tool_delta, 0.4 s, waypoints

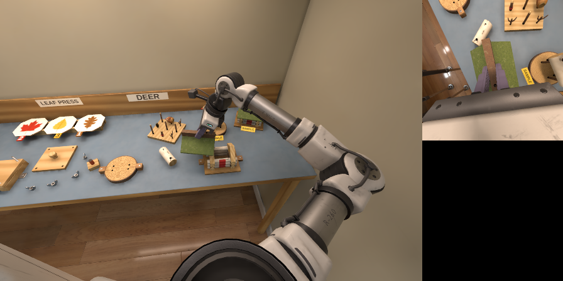R -44 459 470, -44 90 6, 11 -1 99, 15. Base. Camera 603, 0 73 69, 100 0 0

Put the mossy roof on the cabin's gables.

R423491473512499478493
